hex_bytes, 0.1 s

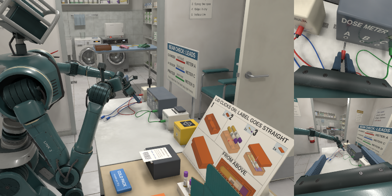R -144 274 974, 9 7 99, 95 -31 -6, 110. L -64 557 1519, 57 81 15, 27 -1 -96, 12. Base. Camera 611, 0 33 94, 100 1 0

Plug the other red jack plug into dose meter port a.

8008008008008008000008117FE80D800800800FED800800800
